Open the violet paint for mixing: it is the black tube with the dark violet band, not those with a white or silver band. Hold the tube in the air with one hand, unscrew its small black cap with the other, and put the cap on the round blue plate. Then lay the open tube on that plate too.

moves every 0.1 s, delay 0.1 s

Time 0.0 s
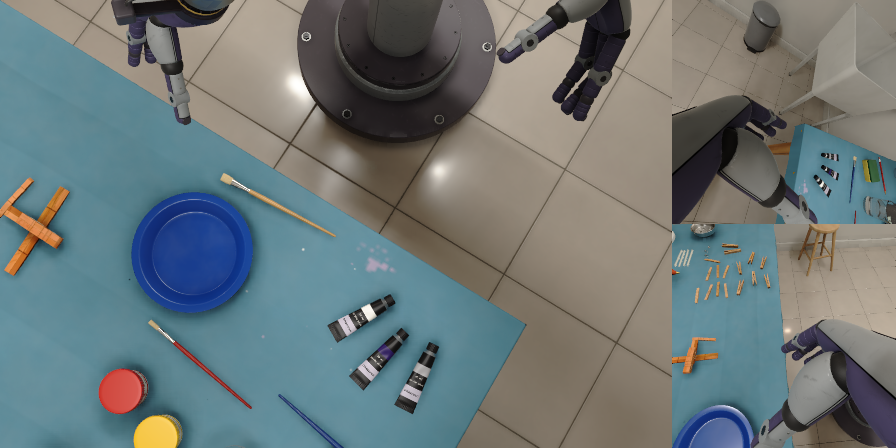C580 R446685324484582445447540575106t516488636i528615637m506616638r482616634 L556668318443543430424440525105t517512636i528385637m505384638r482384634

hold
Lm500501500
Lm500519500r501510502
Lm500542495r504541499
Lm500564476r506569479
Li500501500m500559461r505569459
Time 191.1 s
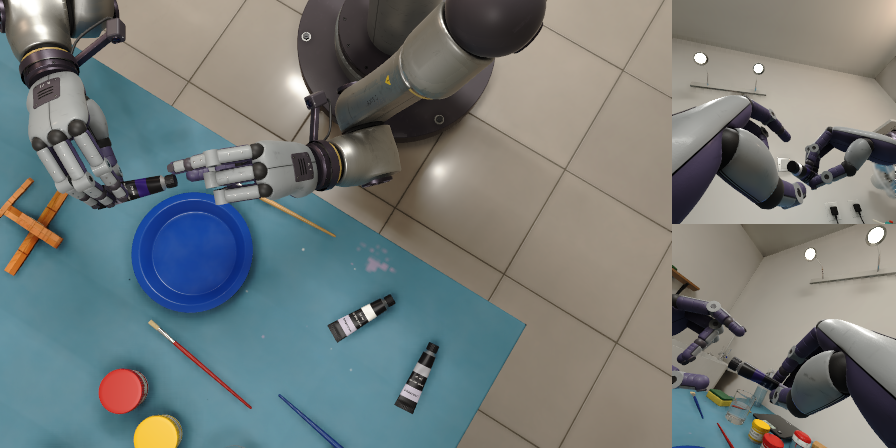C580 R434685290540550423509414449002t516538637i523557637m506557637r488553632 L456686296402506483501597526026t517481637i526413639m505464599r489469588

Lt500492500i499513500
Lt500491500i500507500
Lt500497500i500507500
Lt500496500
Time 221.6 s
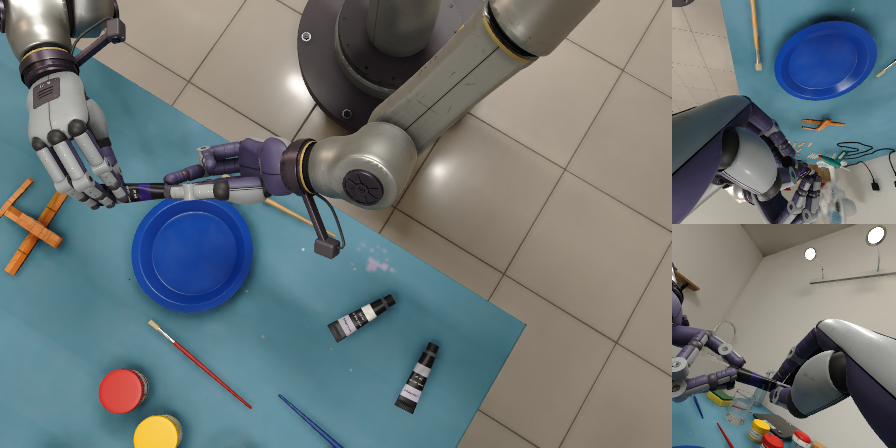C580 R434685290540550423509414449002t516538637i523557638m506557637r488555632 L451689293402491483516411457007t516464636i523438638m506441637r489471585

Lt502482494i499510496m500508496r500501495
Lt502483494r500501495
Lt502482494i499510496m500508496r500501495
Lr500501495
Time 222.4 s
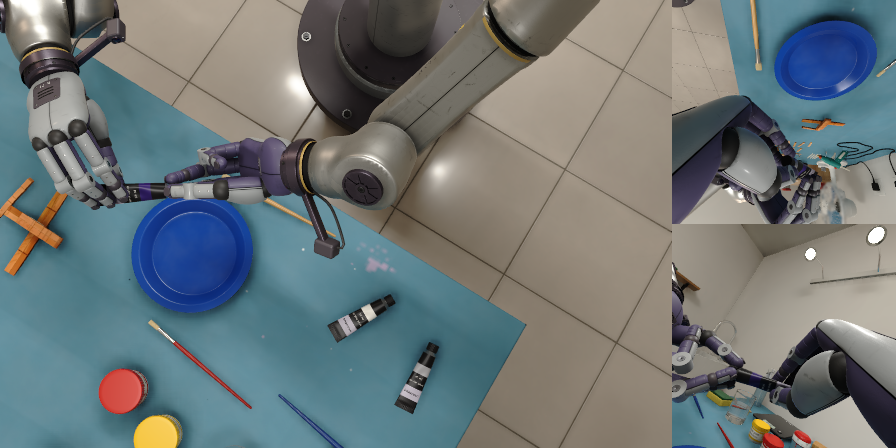C580 R434685290540550423509414449002t516538637i523557638m506557637r488555632 L451689293402491483516411457006t516463636i523438638m506442637r489472572

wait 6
Lt500495500r500500499
Lt503482495
hold
Rt503526490i499482491 Lm500506497
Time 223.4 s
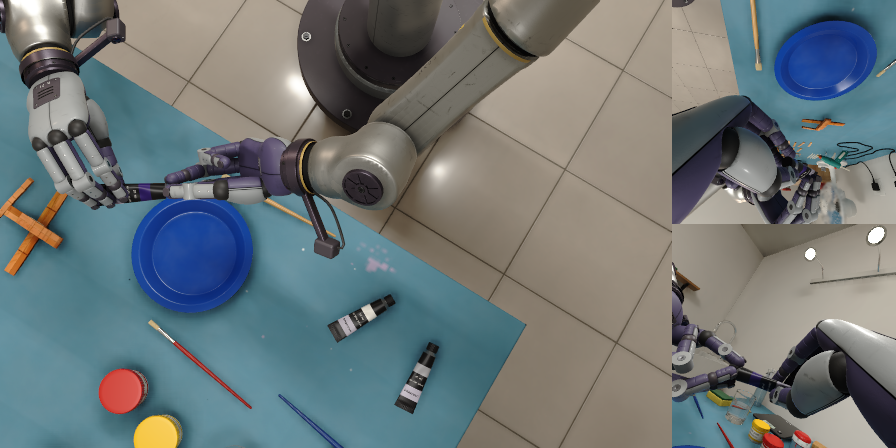C580 R434685290540550423509414449002t517538637i523557638m506557637r488555632 L451689293402491483516411457006t516464637i523439637m505443636r489472571

Lt502481495
hold
hold
hold
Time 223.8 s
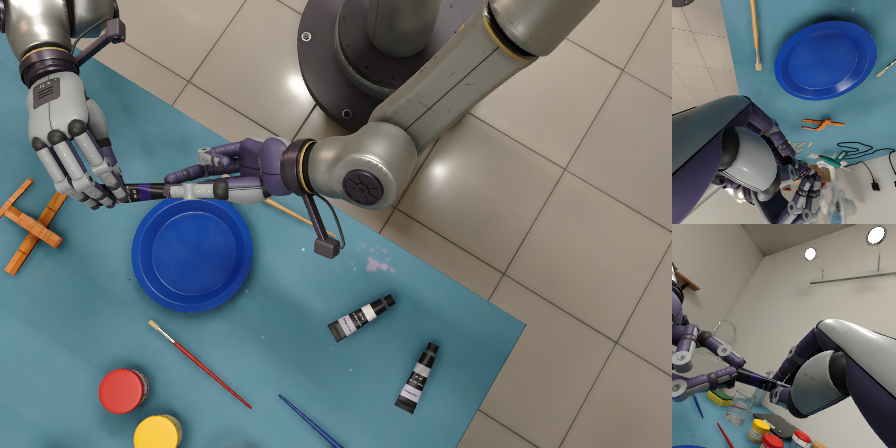C580 R434685290540550423509414449002t516538637i523557638m506557637r488555632 L451689293402491483516411457006t516463638i523438637m505442637r489472571

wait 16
L500500500507500501500
L500500501514501502500
L500501500511501502500
hold
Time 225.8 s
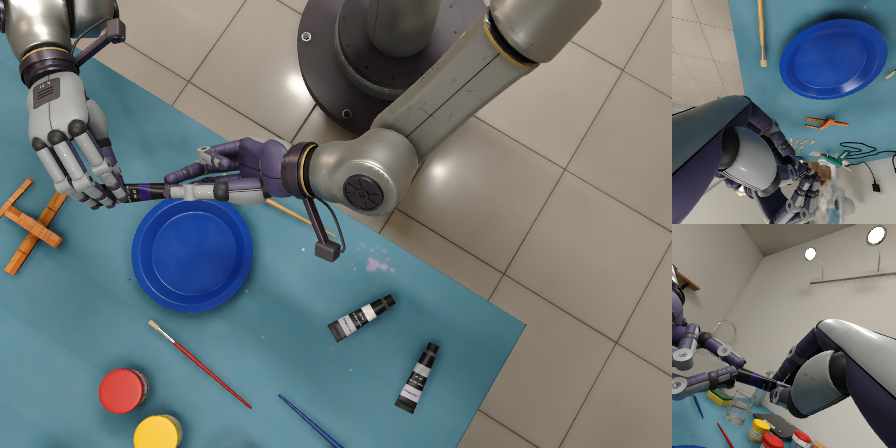C580 R434685290540550423509414449002t516538637i523557638m505557637r488555632 L451689293402492482517417446006t515463638i523438637m505442637r489472571

hold
L500500500
L500500500502500500500
L500500500508501501500
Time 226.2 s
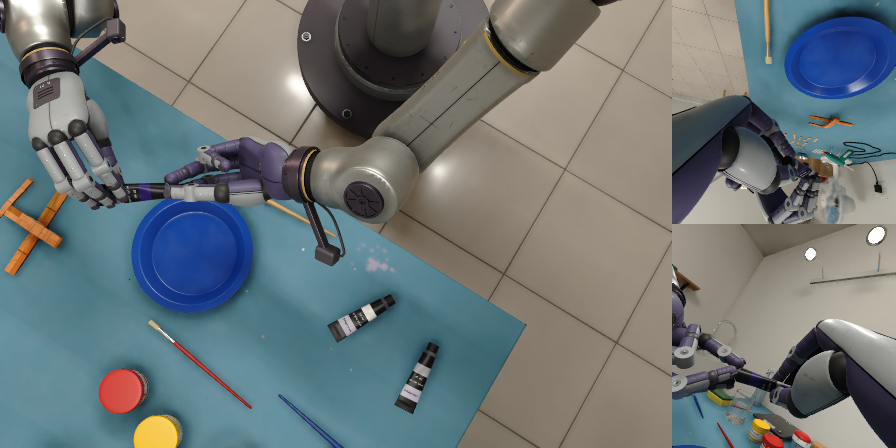C580 R434685290540550423509414449002t516538637i523557638m505557637r488555632 L451689293402491482517419444006t515463638i523438637m506442637r489472571

L500500500513501502500
L500500500510501502500
hold
hold
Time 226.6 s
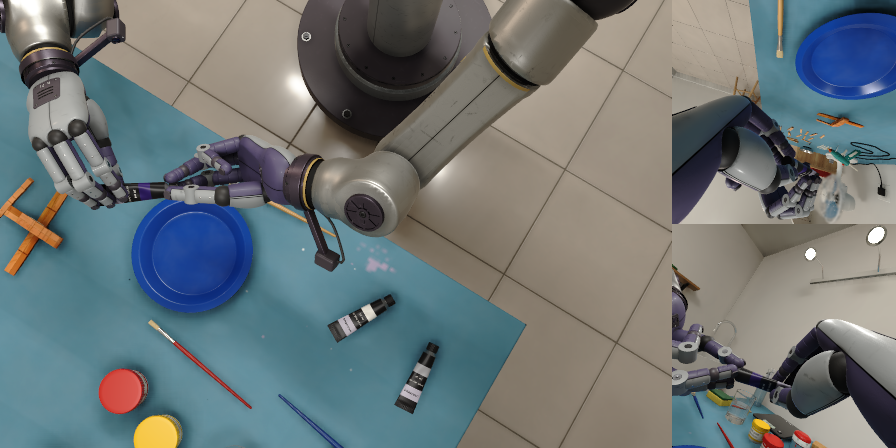C580 R434685290540550423509414449002t516538637i523557638m506557637r488555632 L451689293402492482518427434006t515463638i523439637m505442637r489472571

hold
L500500500508501502500
L500500500515501503500
L500501500511501502500
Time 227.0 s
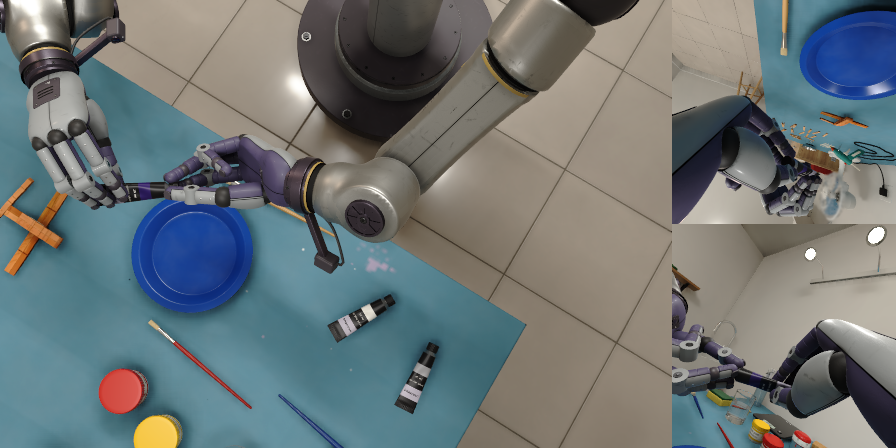C580 R434685290540550423509414449002t516538637i523557638m506557637r488555632 L451689293402492482519435426006t514463637i523439637m505441638r489472571

hold
hold
hold
L500499500508500501500
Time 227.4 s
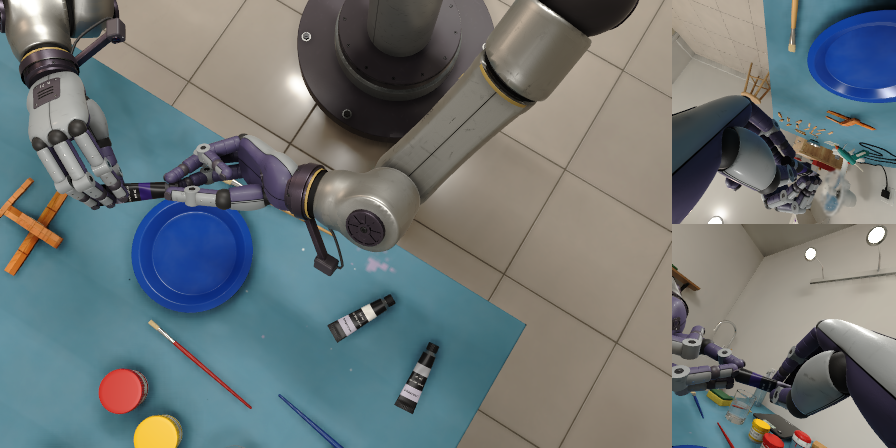C580 R434685290540550423509414449002t516538637i523557638m506557637r488555632 L451689293402491483519438424006t513463637i523439637m506441637r489472571

L500499501514501502500
L500500501511501502500
hold
L500499500
